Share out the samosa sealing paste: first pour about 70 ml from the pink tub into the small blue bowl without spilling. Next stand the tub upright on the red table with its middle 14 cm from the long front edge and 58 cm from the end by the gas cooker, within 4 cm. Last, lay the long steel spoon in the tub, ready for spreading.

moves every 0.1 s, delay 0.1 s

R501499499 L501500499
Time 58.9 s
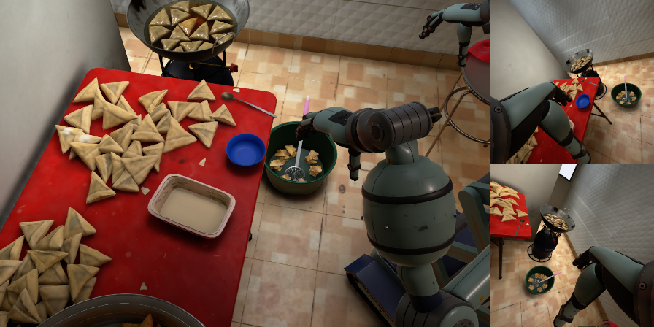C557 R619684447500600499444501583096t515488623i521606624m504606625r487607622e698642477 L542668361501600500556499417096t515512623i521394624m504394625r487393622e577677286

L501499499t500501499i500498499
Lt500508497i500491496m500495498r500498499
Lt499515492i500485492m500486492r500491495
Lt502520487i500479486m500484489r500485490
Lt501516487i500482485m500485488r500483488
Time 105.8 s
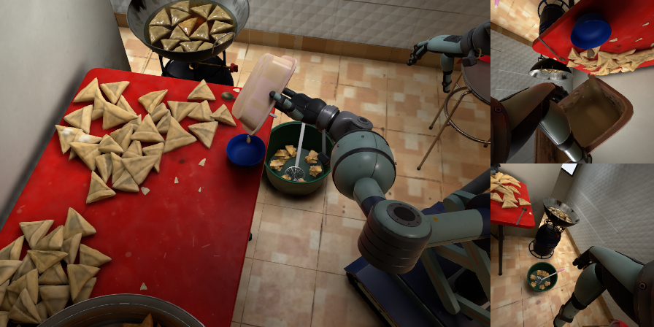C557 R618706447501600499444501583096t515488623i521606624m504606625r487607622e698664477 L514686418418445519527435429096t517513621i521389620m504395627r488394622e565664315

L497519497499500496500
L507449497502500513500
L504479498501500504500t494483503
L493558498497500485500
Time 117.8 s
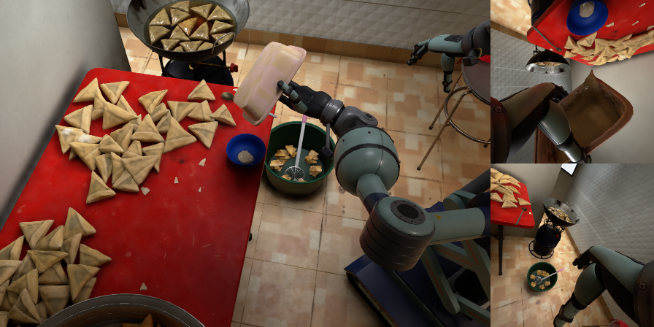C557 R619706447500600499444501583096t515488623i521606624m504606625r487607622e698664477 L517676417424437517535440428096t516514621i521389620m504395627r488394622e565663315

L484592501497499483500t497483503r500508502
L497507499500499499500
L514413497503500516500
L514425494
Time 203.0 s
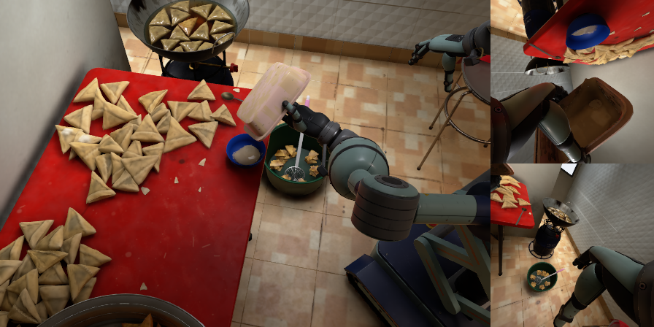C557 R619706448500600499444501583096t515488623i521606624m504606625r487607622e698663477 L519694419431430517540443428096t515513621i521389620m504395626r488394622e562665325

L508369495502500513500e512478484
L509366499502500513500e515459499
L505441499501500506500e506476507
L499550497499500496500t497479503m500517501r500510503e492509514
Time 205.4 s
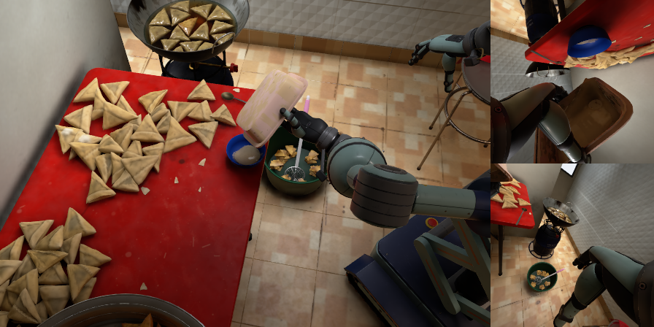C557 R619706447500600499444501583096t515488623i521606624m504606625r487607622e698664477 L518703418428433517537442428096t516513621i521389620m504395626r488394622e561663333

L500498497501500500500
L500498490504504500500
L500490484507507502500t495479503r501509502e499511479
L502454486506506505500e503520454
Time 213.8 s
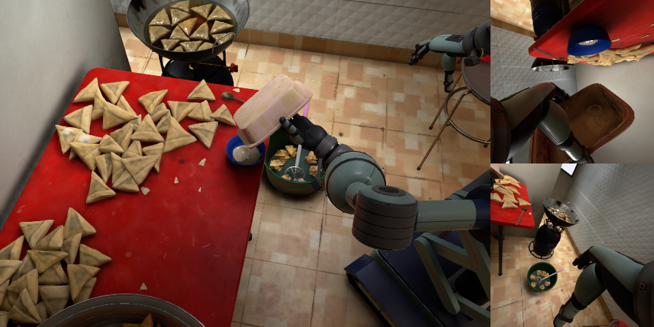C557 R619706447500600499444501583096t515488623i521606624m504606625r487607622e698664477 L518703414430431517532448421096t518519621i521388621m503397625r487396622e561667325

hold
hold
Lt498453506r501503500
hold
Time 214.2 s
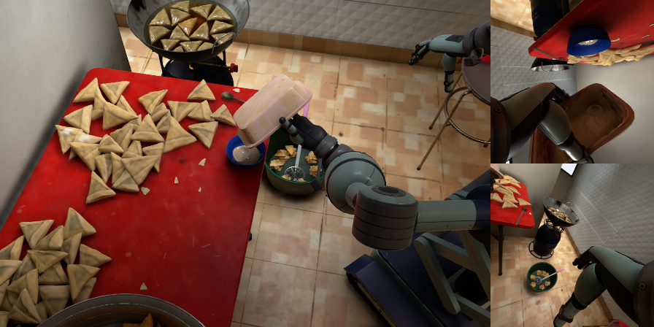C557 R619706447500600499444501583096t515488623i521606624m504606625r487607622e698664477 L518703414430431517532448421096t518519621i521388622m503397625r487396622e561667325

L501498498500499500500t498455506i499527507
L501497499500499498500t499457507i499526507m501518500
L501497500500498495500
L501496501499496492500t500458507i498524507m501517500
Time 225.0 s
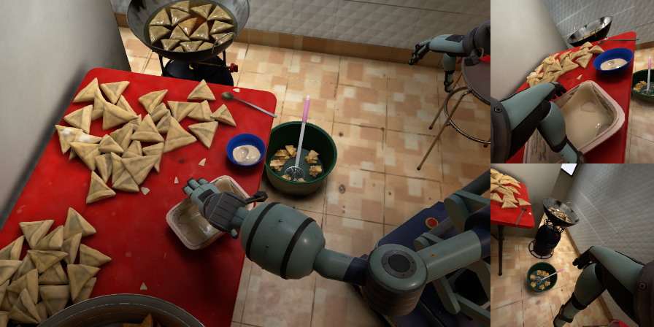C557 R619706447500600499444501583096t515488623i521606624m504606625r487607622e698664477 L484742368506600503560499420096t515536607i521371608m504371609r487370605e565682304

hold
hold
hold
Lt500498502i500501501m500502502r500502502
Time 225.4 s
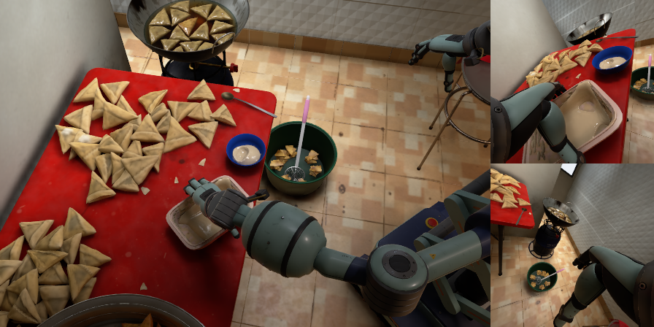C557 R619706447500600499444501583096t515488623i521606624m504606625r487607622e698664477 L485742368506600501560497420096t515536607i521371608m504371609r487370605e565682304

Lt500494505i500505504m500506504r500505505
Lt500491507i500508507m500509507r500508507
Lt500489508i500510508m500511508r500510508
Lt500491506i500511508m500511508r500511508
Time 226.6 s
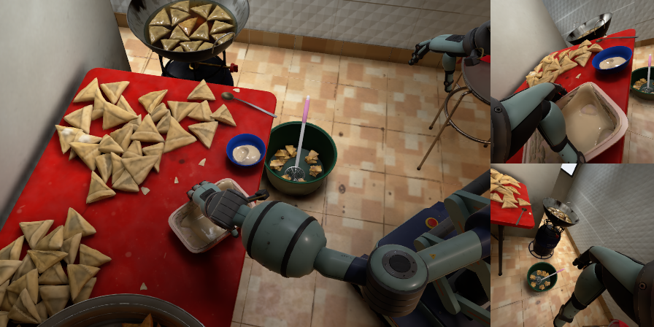C557 R619706447500600499444501583096t515488623i521606624m504606625r487607622e698664477 L485742368506600501560497420096t515526615i521382616m504394624r488389619e565682304

Lt500487504i500510504m500514502
Lt500488504i500509504m500515503r500502501
Lt499486504i500510505m500516502r500502501
Lt497488503i500511504
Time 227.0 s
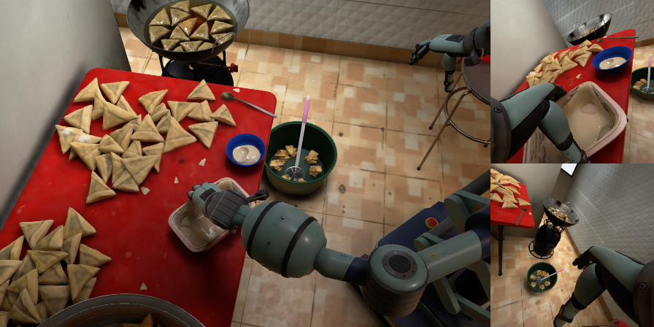C557 R619706447500600499444501583096t515488623i521606624m504606625r487607622e698664477 L485742368506600501560497420096t516517620i520389619m504395625r488391620e565682304

Lt497489503i500511504r500502501
Li500513504m500516501
Lt497487502i500513504m501517501r500502501
L504497497t497486503i500514505m501518501r500503501
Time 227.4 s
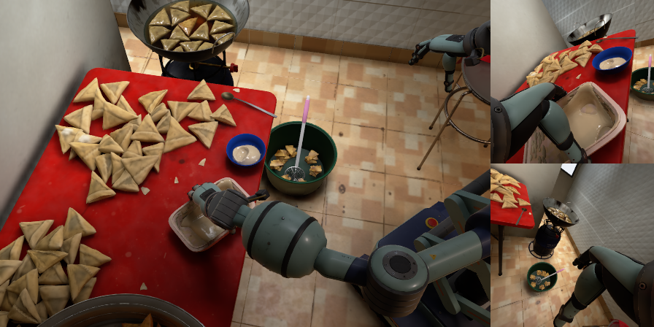C557 R619706447500600499444501583096t515488623i521606624m504606625r487607622e698664477 L485742368506600502560498420096t516516620i520389620m504395625r488392620e565682304

L504495497
L505490497r500503501
L505484496i500515504m500518501r500507502
L504477496
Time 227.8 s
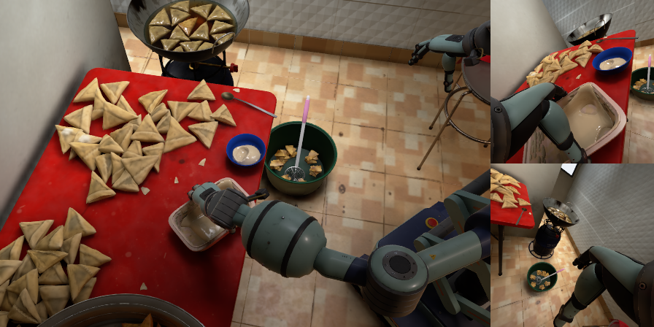C557 R619706447500600499444501583096t515488623i521606624m504606625r487607622e698664477 L485741368506600501560497420096t516516620i521389620m504396625r488393621e565682304

L504471497
L504470498
L505473497t496486503m501519501
L504480497
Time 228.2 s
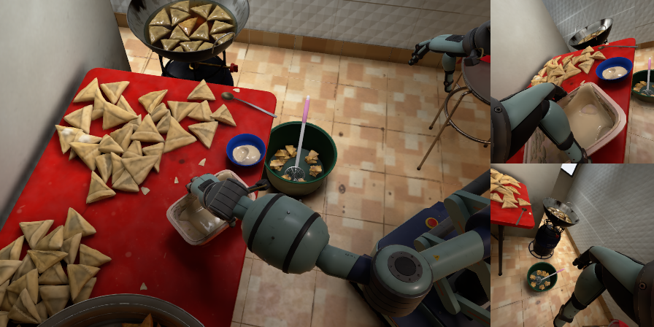C557 R619706447500600499444501583096t515488623i521606624m504606625r487607622e698664477 L485731368506600501560497420096t516516620i521391620m504397626r488395622e566680303

L504486497
hold
L504496497
hold
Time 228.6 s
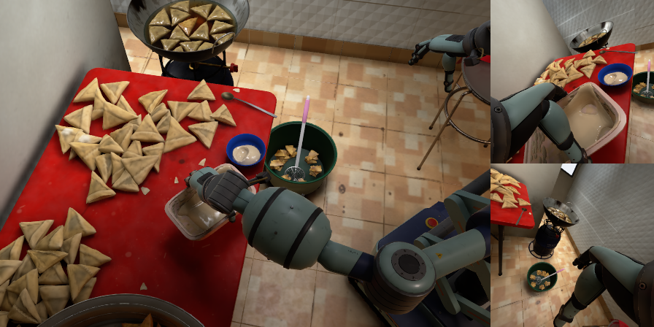C557 R619706447500600499444501583096t515488623i521606624m504606625r487607622e698664477 L485725368506600501560497420096t516517620i521391621m504397626r488395622e566678304

Lr500506502
hold
L506498499500503501500
L507497502499506501500
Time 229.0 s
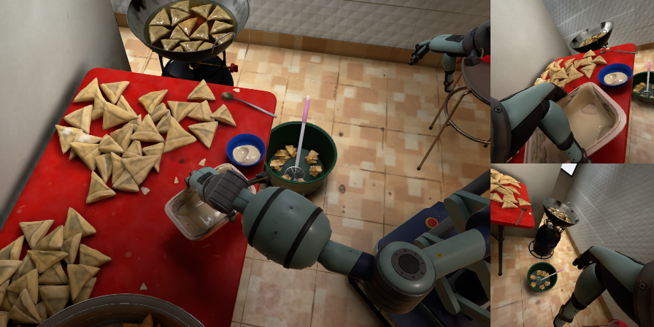C557 R619706447500600499444501583096t515488623i521606624m504606625r487607622e698664477 L485725368506600501560497420096t516517620i521391621m504397626r487395622e566678304

L509496506498511502500
L511494510498516503500
L513494514498521503500
L514493516497523504500
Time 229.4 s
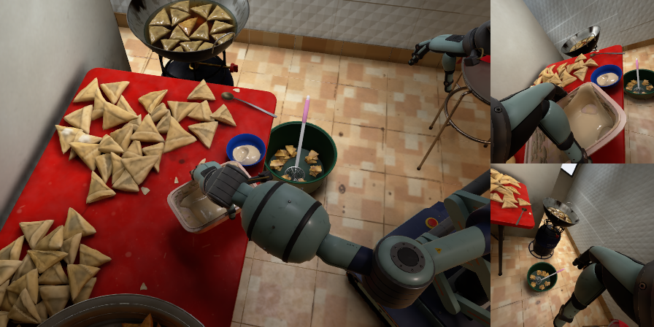C557 R619706447500600499444501583096t515488623i521606624m504606625r487607622e698664477 L487724371503600498547497412096t516517620i521391621m504397626r487395622e565676306

L513492518495524505500
L511490519494524506500
L509490519492523507500
L508489519491523508500
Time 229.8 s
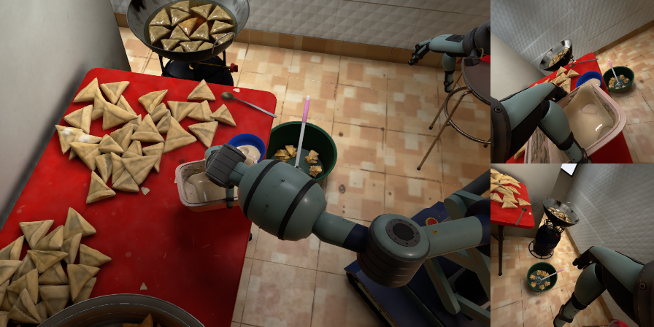C557 R619706447500600499444501583096t515488623i521606624m504606625r487607622e698664477 L490721379495600492514492401096t516517620i521391621m504397626r487395622e563670314

L507488519491522509500
L506488519491522510500
L506488519491521511500t499476505i500513505m500511500r500503501
L506488519492520513500t499474504
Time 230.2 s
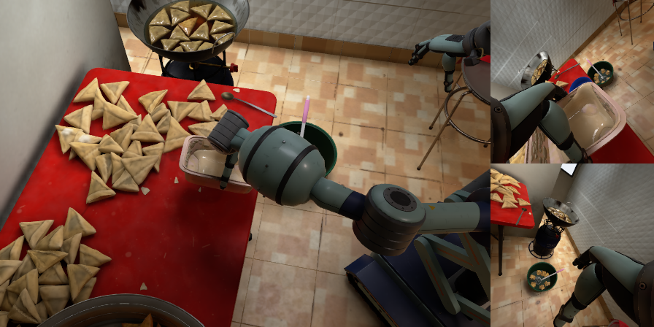C557 R619706447500600499444501583096t515488623i521606624m504606625r487607622e698664477 L492717388478596483483479404096t516517620i521391621m504397626r487395622e562664325

L506488520492519515500
L506488519493518517500
L506489520493517519500t498475504i500518506m500514500
L506490520494516519500
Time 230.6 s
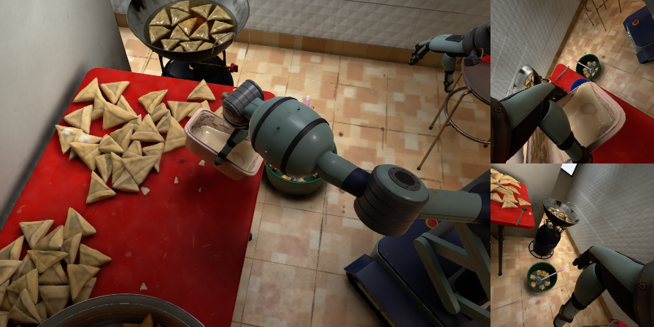C557 R619706447500600499444501583096t515488623i521606624m504606625r487607622e698664477 L492713397453586482463462415096t518514621i521387620m504395626r487393621e563659330

L505492520495516519500
L504494520496515520500e503489515
L504497521497513522500
L504498521498511523500
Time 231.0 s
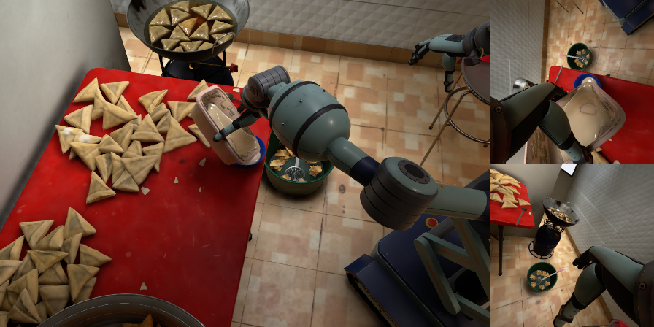C557 R619706447500600499444501583096t515488623i521606624m504606625r487607622e698664477 L492709407427568489458444429096t519514622i521386620m504395625r487393621e565654330

L506500518499511523500
L507500515500510523500
L510500509501508522500e507485514
L513499504501506520500t497474503i500521506m500516500r500504501
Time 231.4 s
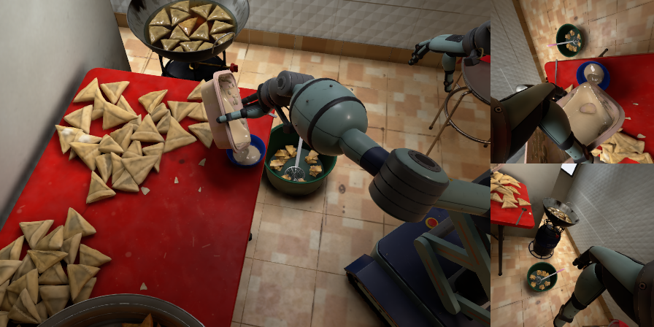C557 R619706447500600499444501583096t515488623i521606624m504606625r487607622e698664477 L493708416408539501469430436096t519514622i520386619m504394625r487393621e568649331

L515499500501506519500
L514500498501505518500
L512499497502504516500t496472503i500523508m501521500r501504501
L509497499502503512500t496470504i500525509
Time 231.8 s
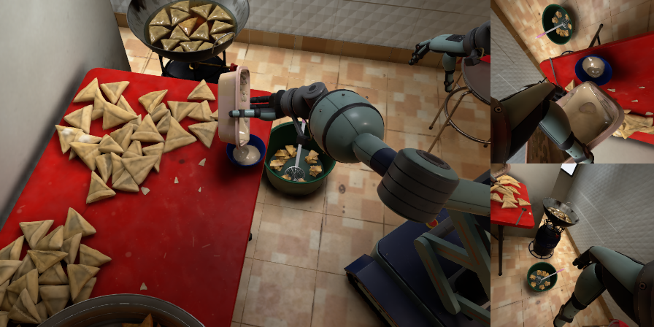C557 R619706447500600499444501583096t515488623i521606624m504606625r487607622e698664477 L498708418401512509485424437096t520513622i520386619m503393625r487392621e569648328

L506497499501502507500
Lt496468504i500528509m501522500r500503501
L501498498500500501500
Lt497466505r500506502
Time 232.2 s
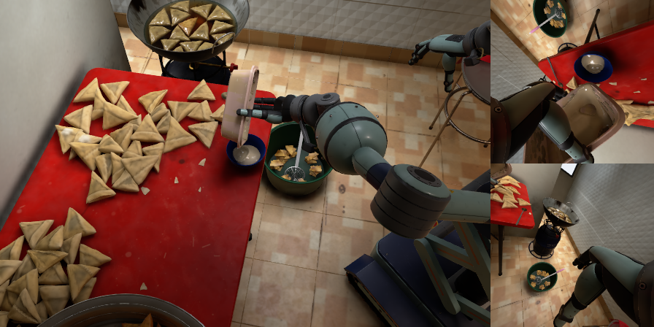C557 R619706447500600499444501583096t515488623i521606624m504606625r487607622e698664477 L501707418401501512491423436096t519515622i521384620m504395625r488393621e567652325

hold
hold
hold
L500498496
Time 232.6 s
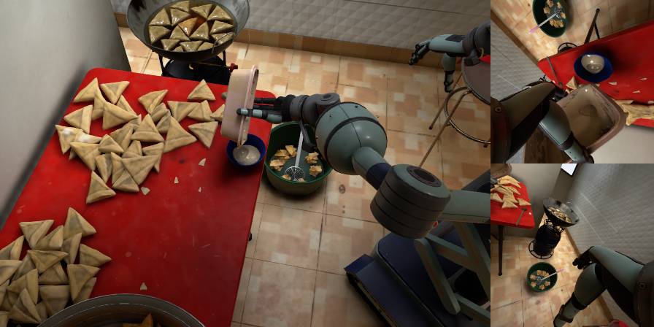C557 R619706447500600499444501583096t515488623i521606624m504606625r487607622e698664477 L501707418401501512492423436096t518517621i521386620m504396625r488395622e567652325

hold
hold
hold
Lt498466506i499525508
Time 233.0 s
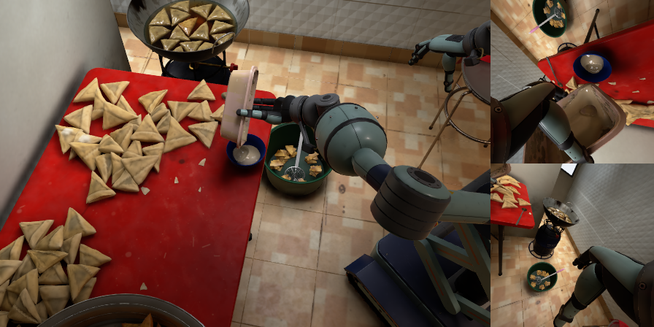C557 R619706447500600499444501583096t515488623i521606624m504606625r487607622e698664477 L500707418401501512492423436096t518518621i521386621m504396625r488395622e567652324

Lt498469506i499523507m500518499r500503501
Lt498471506i499522507m500517499
Lt498472507m501515500r500501500
Lt498472507i500522508m501513500
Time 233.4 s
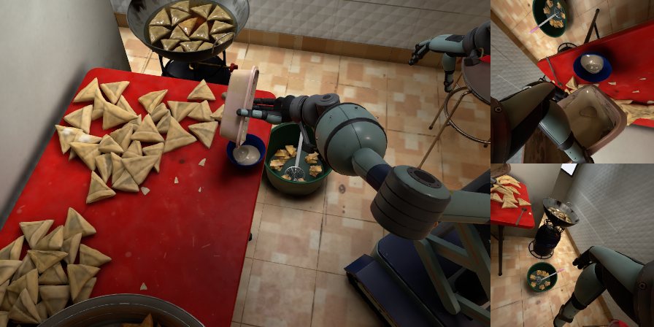C557 R619706447500600499444501583096t515488623i521606624m504606625r487607622e698664477 L500707418401501512492423436096t518520620i521385620m503398625r488396622e567652324

Li500520507m501511500r500499500
Lt499469508i499517506m501509500r500501500
Li498516506
Lt500466509i498518506m500511500
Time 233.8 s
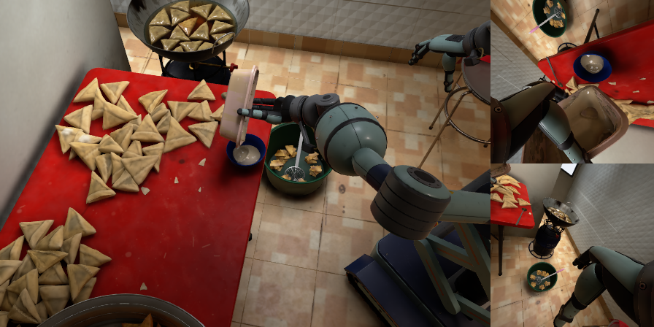C557 R619706447500600499444501583096t515488623i521606624m504606625r487607622e698664477 L500707418401501512492423436096t517523619i522387621m504399625r488396622e567652324

Lt501458508i498524508m500515500r500503501
Lt501456508i499525508
hold
Lr500502500
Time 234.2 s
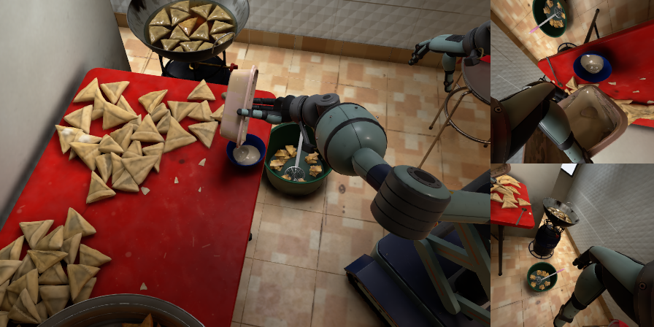C557 R619706447500600499444501583096t515488623i521606624m504606625r487607622e698664477 L500707418401501512492423436096t518522619i521388621m503399625r488398622e567652324

hold
hold
L500498498500499499500
L498498498500498496500
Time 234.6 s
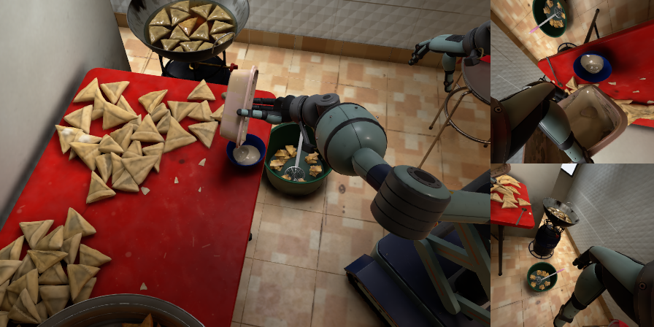C557 R619706447500600499444501583096t515488623i521606624m504606625r487607622e698664477 L500707418401501512492423436096t518521620i521387621m503399625r488398622e567652324

L496498498499498492500
L493497498499497489500
L491496498499495486500t500456507m501516499r500503500
L489495498500494484500e503489529
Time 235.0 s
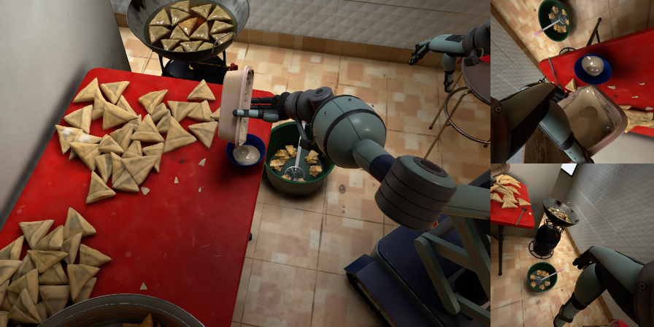C557 R619706447500600499444501583096t515488623i521606624m504606625r487607622e698664477 L498707417401511509485424437096t518521620i521387621m503399625r488398622e569648327

L489495498500494483500t498458507i499527507m501518499r500504501e497501524
L490498497501494483500
L492498495501492483500
L494498492502490485500
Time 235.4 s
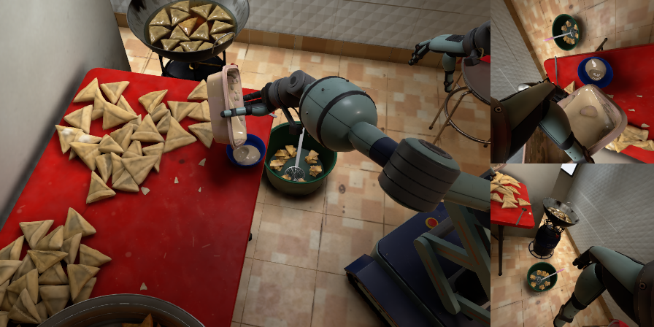C557 R619706447500600499444501583096t515488623i521606624m504606625r487607622e698664477 L493707417406535501473429435096t519520620i521388621m503398625r488398622e570646333

L497499490503488486500
L498500487504487487500
L498500486504486488500
L498500486503486488500
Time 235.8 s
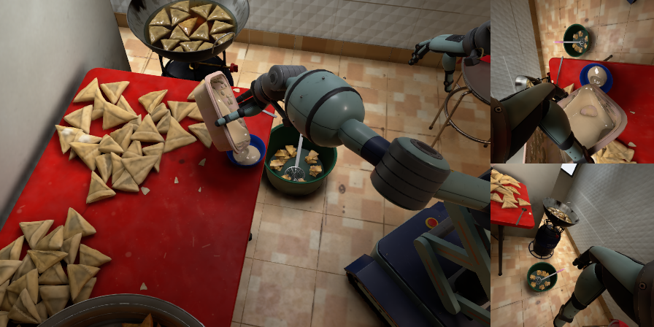C557 R619706447500600499444501583096t515488623i521606624m504606625r487607622e698664477 L491708413417555488470438428096t519520620i521388622m504398625r488398622e568648335

L498500486503486488500
L498499486504486488500
L497500485504486488500
L497500485504486488500
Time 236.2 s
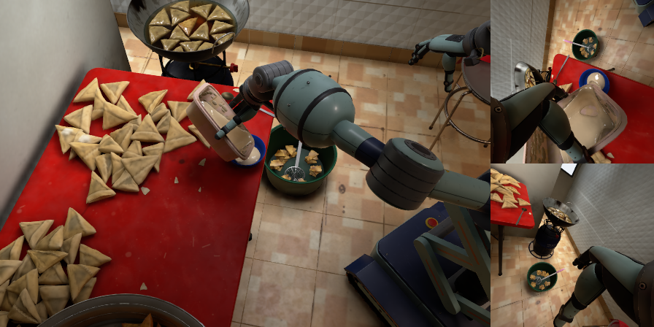C557 R619706447500600499444501583096t515488623i521606624m504606625r487607622e698664477 L491709407432569476475447419096t519520620i521388622m504398625r488398622e567650336

L497501485505486489500
L497501484506486490500
L497502483507485491500
L496502483508485492500
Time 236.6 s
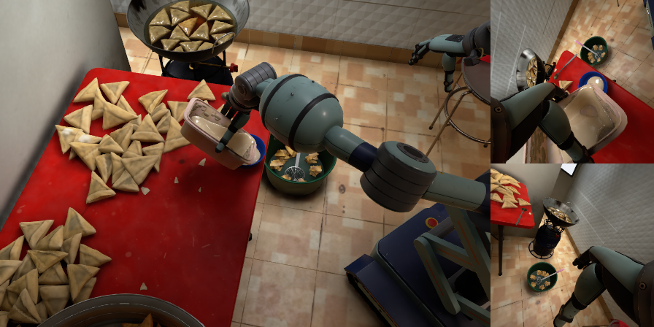C557 R619706447500600499444501583096t515488623i521606624m504606625r487607622e698664477 L489710401451581469484457411096t519520620i521388622m504398625r488398622e565653336

L496502482508485492500
L496502482508485492500
L497503482509485493500
L497503482509485493500
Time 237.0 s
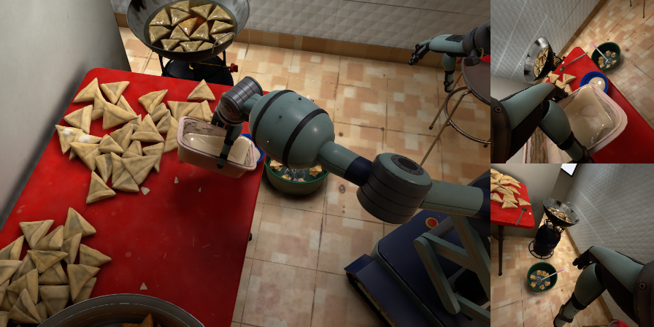C557 R619706447500600499444501583096t515488623i521606624m504606625r487607622e698664477 L487713395468590470500469405096t519520620i521388622m504398625r488398622e564657333

L496503481509485493500
L496503481509485493500
L497504481509485493500
L498505479509486494500
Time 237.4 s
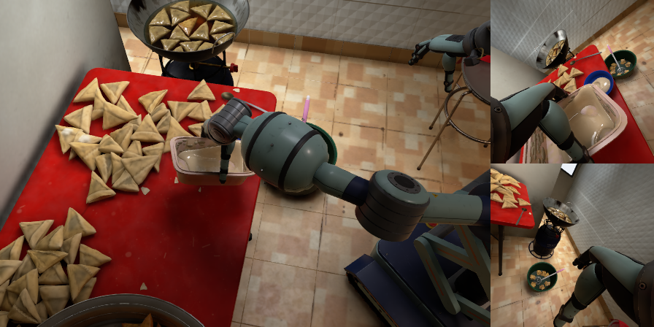C557 R619706447500600499444501583096t515488623i521606624m504606625r487607622e698664477 L486715388484596478519481404096t518520620i521388622m503398625r488398622e563661327

L498506477510485495500
L498507475511485496500
L499508475511485497500e501512482
L499509475510486498500e502511483
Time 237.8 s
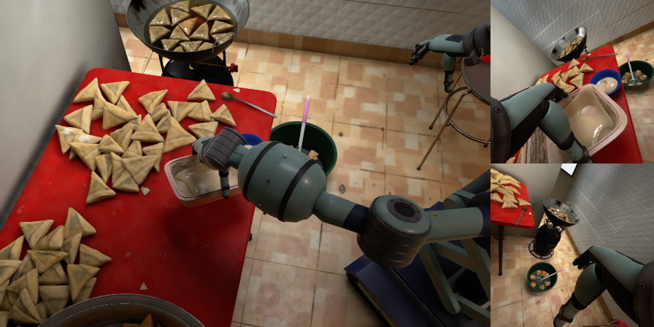C557 R619706447500600499444501583096t515488623i521606624m504606625r487607622e698664477 L484718380496599490539493408096t518520620i521388622m503398625r488398622e564666317

L500511478509487498500e502514485
L501514481507490498500
L502517486505493498500
L503520491503496499500
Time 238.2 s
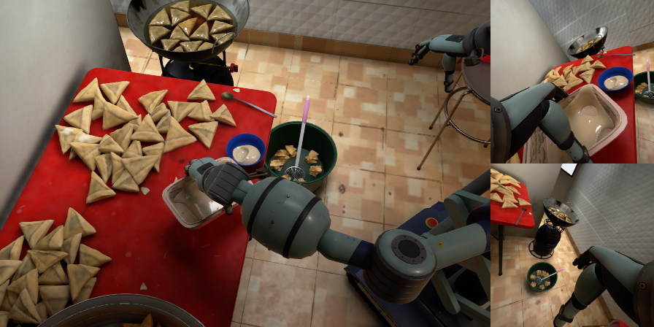C557 R619706447500600499444501583096t515488623i521606624m504606625r487607622e698664477 L483724372500600503555503416096t518520620i521388622m503398625r488398622e566674306

L504520495
L505517496
L505511497
L505506497
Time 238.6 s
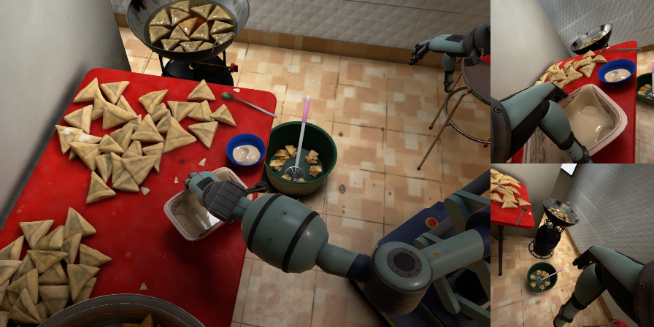C557 R619706447500600499444501583096t515488623i521606624m504606625r487607622e698664477 L483733371501600506558504419096t518520620i521388622m503398625r487398622e566679304

L504501497
hold
hold
hold
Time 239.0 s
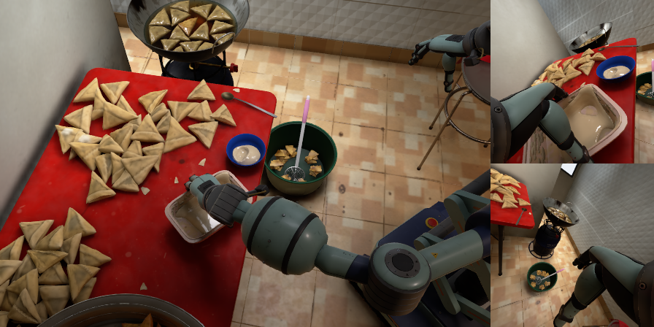C557 R619706447500600499444501583096t515488623i521606624m504606625r487607622e698664477 L483736371501600506558504418096t518520620i521388622m503398625r488398622e566680304

hold
hold
L505498498
hold
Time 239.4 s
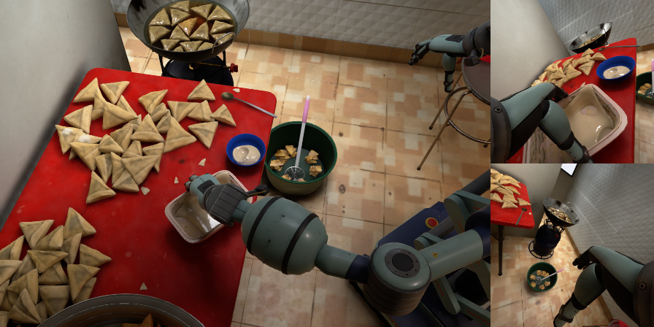C557 R619706447500600499444501583096t515488623i521606624m504606625r487607622e698664477 L483736371501600506558504418096t518520620i521388622m503398625r488398622e566680304

hold
L504497497
hold
L504497496501499500500
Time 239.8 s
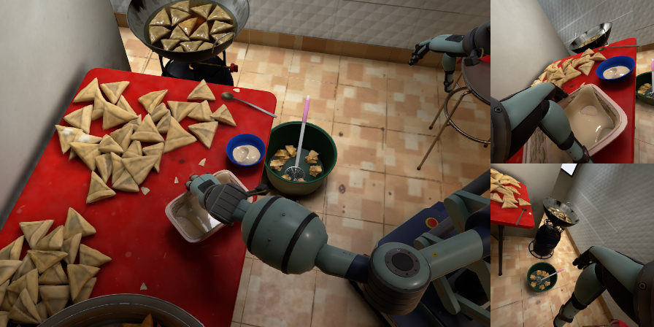C557 R619706447500600499444501583096t515488623i521606624m504606625r487607622e698664477 L483736371501600506558504418096t518520620i521388622m503398625r488398622e565680304

L503500496502499497500
L502502496502500495500
L502503498502500496500
L503503498
